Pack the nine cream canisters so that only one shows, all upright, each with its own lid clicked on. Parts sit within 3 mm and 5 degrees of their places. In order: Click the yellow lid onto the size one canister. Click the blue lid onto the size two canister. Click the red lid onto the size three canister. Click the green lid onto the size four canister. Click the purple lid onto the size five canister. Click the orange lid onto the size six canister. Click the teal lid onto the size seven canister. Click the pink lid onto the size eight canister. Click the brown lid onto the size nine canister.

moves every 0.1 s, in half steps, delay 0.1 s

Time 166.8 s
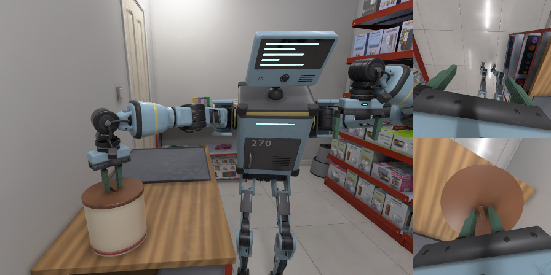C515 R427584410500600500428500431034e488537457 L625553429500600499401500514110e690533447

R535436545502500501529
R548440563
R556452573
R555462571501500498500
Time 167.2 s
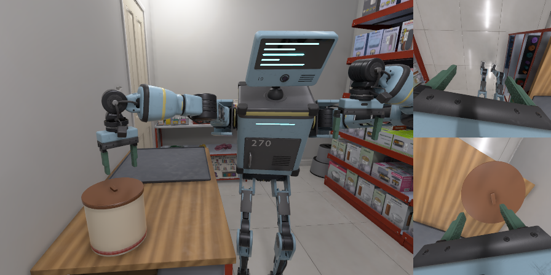C515 R433572417500600500427500431077e501528455 L625553429500600499401500514110e690533447

R545470563
R532476548
R523484531
R513492517
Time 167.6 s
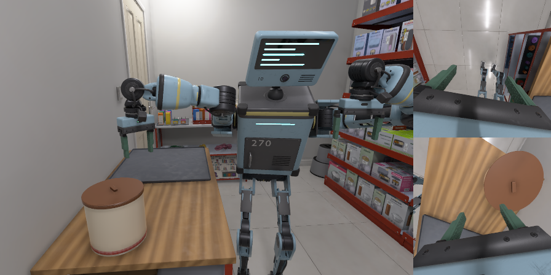C515 R444564432500600499428500431077e516523455 L625553429500600499401500514110e690533447

hold
hold
hold
hold
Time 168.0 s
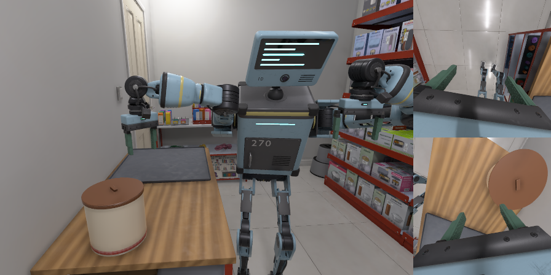C515 R446563434500600500428500431077e519522455 L625553429500600499401500514110e690533447

hold
hold
hold
hold
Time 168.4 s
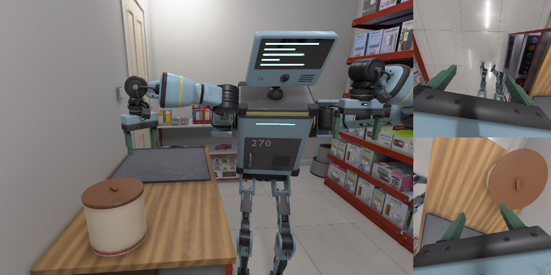C515 R446563434500600500428500431077e518522455 L625553429500600499401500514110e690533447

hold
hold
hold
